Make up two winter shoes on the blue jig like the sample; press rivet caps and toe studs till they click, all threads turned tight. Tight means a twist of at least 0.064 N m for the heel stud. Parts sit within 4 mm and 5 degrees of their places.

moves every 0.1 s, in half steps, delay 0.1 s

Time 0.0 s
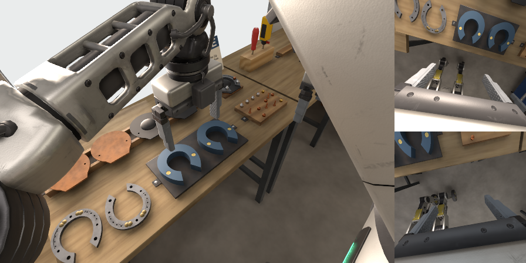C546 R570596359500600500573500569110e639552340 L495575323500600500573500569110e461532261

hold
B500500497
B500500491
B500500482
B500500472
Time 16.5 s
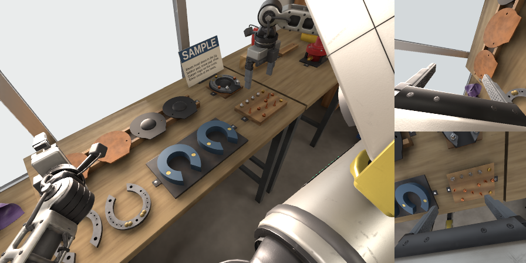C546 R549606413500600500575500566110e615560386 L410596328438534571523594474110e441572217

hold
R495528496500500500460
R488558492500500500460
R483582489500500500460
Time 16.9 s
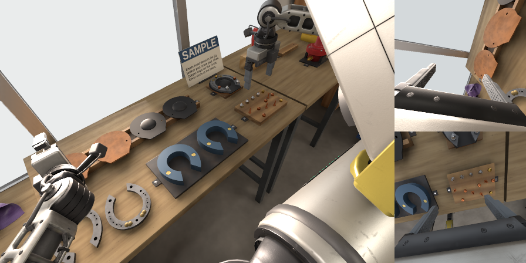C546 R548608413500600500575500566106e615561386 L410596328438534571523594475110e441572217

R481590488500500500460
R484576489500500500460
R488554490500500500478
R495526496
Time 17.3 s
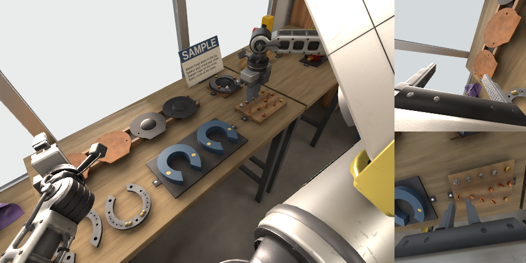C546 R545626411500600500575500566026e612568387 L410596328438534571523594474110e441572217

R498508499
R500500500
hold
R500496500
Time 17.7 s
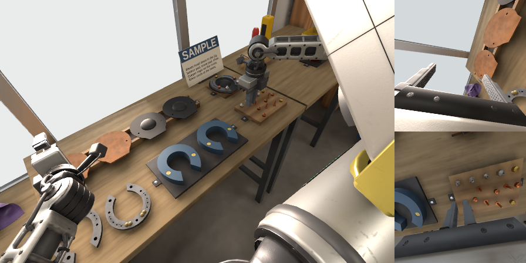C546 R544630410500600500575500566014e612569387 L410596328438534571523594474110e441572217

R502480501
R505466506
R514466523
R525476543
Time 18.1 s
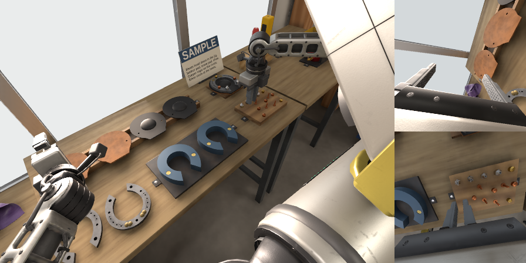C546 R544626410500600500575500566014e612568387 L410596328438534571523594474110e441572217

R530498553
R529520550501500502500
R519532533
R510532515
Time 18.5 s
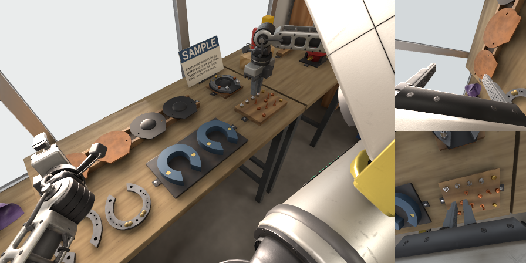C546 R550625420499600500575500566014e614568386 L410596328438534571523594474110e441572217

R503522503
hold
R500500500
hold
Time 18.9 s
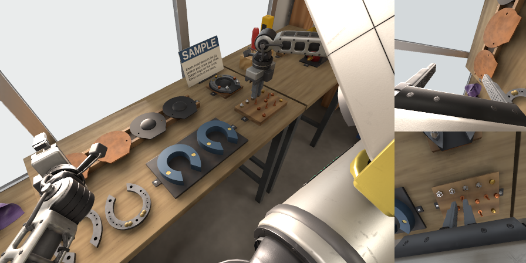C546 R551630422499600500575500566014e614570386 L410596328438534571523594474110e441572217

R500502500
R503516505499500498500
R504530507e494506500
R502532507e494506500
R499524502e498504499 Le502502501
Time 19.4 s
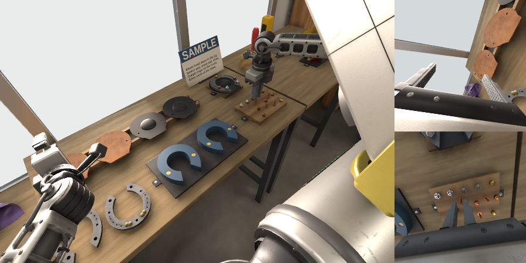C546 R552633423500600500576500566014e613571386 L410596328438534571523594474110e441571217

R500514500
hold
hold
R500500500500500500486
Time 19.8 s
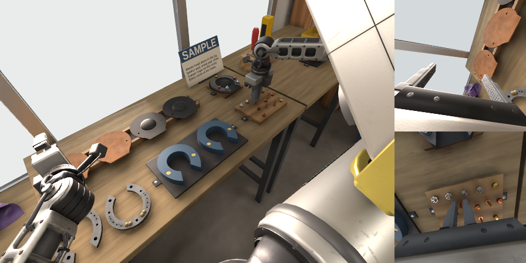C546 R552636424500600500575500566014e613571387 L410596328438534571523594474110e441572217

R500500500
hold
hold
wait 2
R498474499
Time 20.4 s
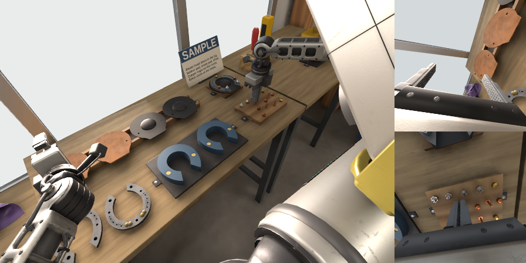C546 R552636424500600500575500566004e613571387 L410596328438534571523594474110e441572217

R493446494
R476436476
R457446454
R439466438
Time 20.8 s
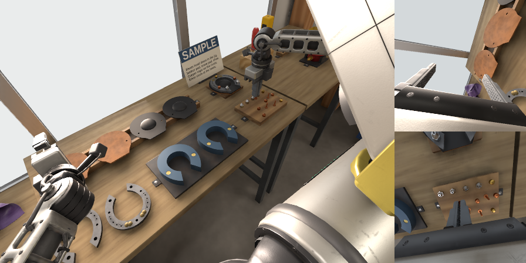C546 R550627421500600500576500566004e613568387 L410596328438534571523594475110e441572217

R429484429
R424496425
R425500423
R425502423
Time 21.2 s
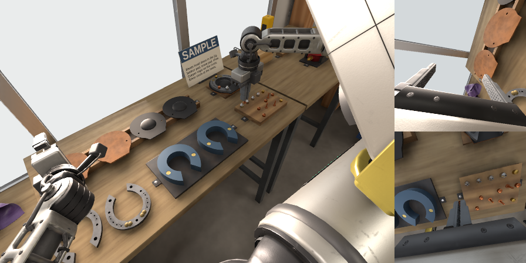C546 R535622407500600500575500566004e604566388 L410596328438534571523594474110e441572217

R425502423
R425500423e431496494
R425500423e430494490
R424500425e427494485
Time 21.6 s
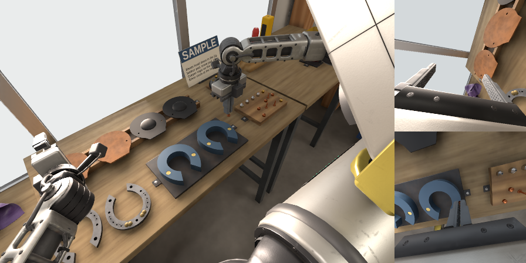C546 R518622390501600500575500566004e590566387 L410596328438534571523594474110e441571217

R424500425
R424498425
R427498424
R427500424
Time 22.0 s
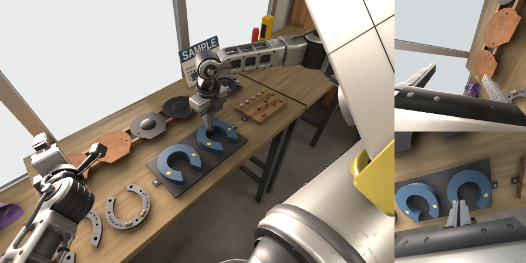C546 R501622373501600500575500566004e573565383 L410596328438534571523594474110e441572217

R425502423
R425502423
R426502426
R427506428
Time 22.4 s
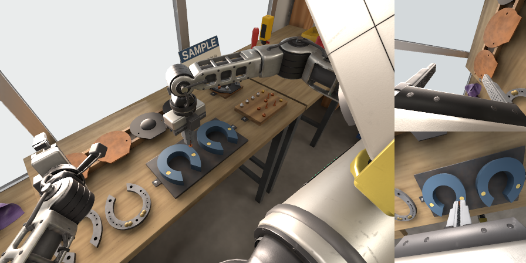C546 R485622356501600500575500566004e555566373 L410596328438534571523594474110e441572217

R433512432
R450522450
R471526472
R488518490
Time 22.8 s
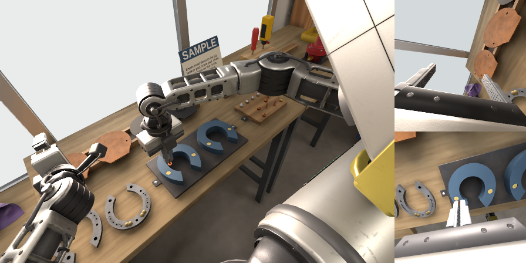C546 R471625342501600500575499566004e541568359 L410596328438534571523594475110e441572217

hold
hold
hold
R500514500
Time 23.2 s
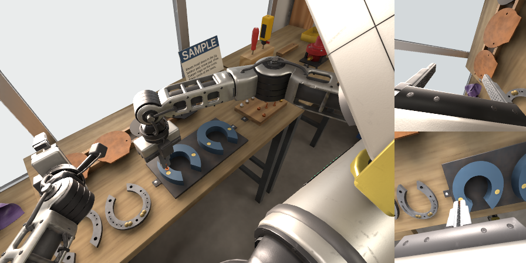C546 R469628341500600500575500566004e539569357 L410596328438534571523594474110e441572217

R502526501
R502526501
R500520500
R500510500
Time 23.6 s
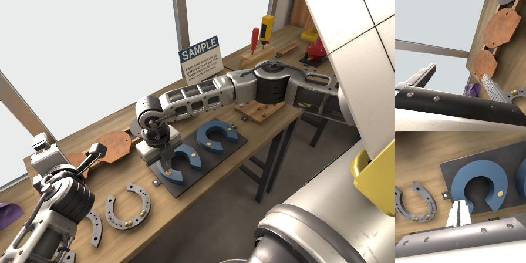C546 R470632341500600500575500566004e540571357 L410596328438534571523594474110e441572217

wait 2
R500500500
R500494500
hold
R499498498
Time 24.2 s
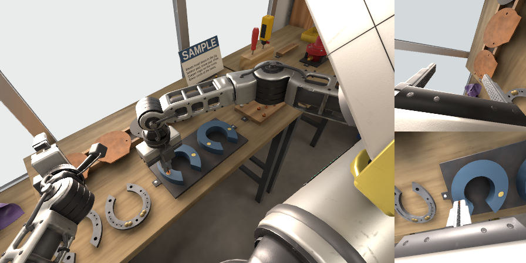C546 R470632341500600500575500566004e540571357 L410596328438534571523594474110e441572217

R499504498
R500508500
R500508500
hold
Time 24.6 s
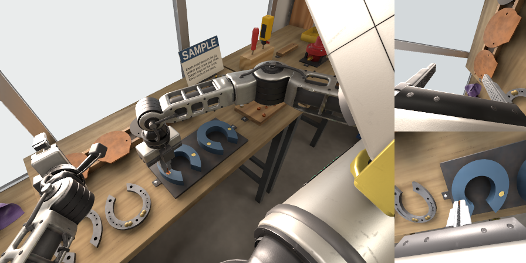C546 R470633340500600500575500566004e539572357 L410596328438534571523594474110e441572217

hold
R500500500500500500511
hold
hold
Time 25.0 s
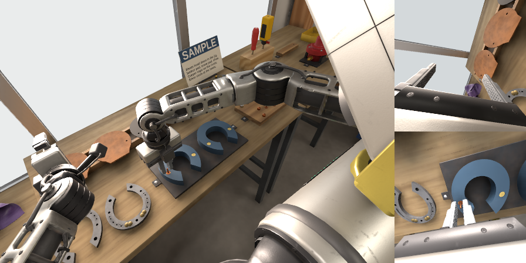C546 R470633340500600500575500566015e539572357 L410596328438534571523594474110e441572217

hold
R500496500
R501476502
R508454507
R532452526
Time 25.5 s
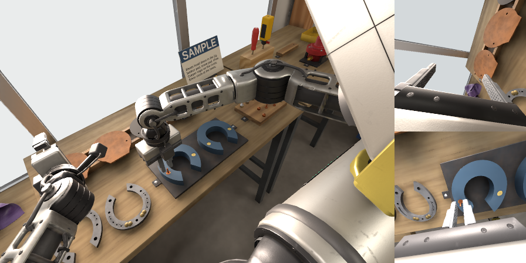C546 R470629341500600500575500566015e540571357 L410596328438534571523594474110e441572217

R557462548
R574478562500500500500
R580492568
R581500570
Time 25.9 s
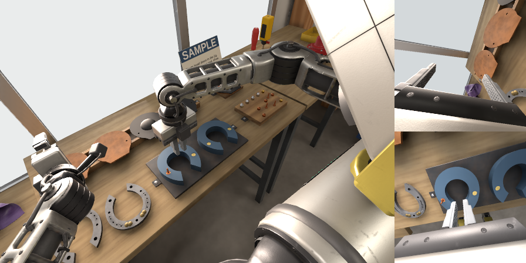C546 R483622351500600500576500566015e550566369 L410596328438534571523594475110e441572217

R583502571
R584500569
R584500569
R583500571
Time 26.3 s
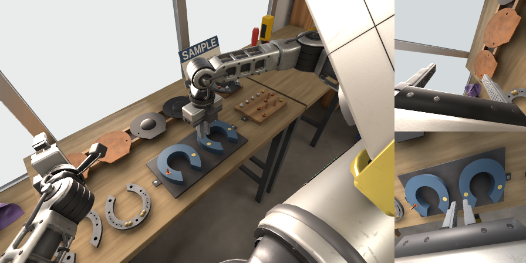C546 R501622367500600500575500566015e569565381 L410596328438534571523594474110e441572217

R583502571
R584502569
R582500568
R581500570
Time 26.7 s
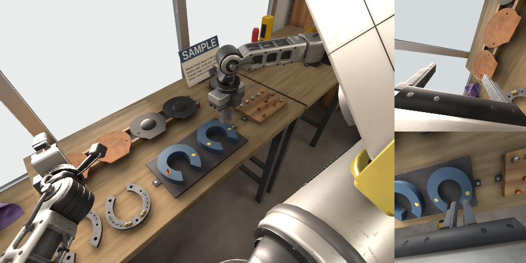C546 R520623382500600500575500566015e589566387 L410596328438534571523594474110e441572217

R583500571
R583500571
R582500568e571492492
R581500570
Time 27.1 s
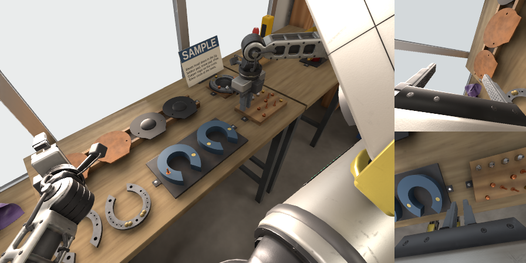C546 R538623398500600500575500566015e607567387 L410596328438534571523594474110e441572217

R581500570
R580510568
R574520562
R550530542
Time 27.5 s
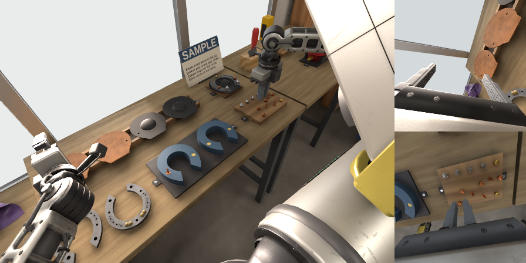C546 R556624412500600500575500566015e621566385 L410596328438534571523594474110e441572217

R527534523
R510524509
hold
hold
